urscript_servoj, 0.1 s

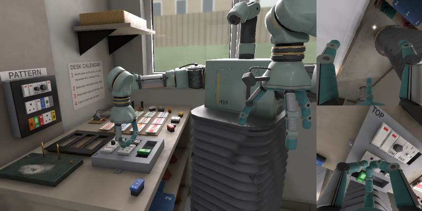R joints 83 51 -75 113 -134 125 -12, 452 -254 76, 0 0 -100, -87 -50 0, 4, tips 0 -12 144, 8 5 142, -8 4 142. L joints 121 50 -92 124 -102 119 -55, 360 221 228, 0 0 -100, 0 -100 0, 142, tips 0 82 147, 71 -41 147, -71 -41 147. Torso joints 243. Base. Camera 860 338 398, -68 -69 -24, -70 71 -3
servoj([1.4476, 0.8845, -1.3112, 1.9773, -2.3465, 2.1813, -0.2093]) # right
rq_move(247) # right
set_thumb([0.000, -0.012, 0.144]) # right
set_index([0.008, 0.005, 0.142]) # right
set_middle([-0.008, 0.004, 0.142]) # right
servoj([2.1140, 0.8802, -1.6099, 2.1698, -1.7778, 2.0810, -0.9638]) # left
rq_move(0) # left
set_thumb([0.000, 0.082, 0.147]) # left
set_index([0.071, -0.041, 0.147]) # left
set_middle([-0.071, -0.041, 0.147]) # left
set_torso([0.243])
set_base([0.000, 0.000, 0.0000])

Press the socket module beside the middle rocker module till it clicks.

rq_move(216) # right
set_thumb([0.000, -0.019, 0.147]) # right
set_index([0.016, 0.010, 0.147]) # right
set_middle([-0.017, 0.010, 0.147]) # right
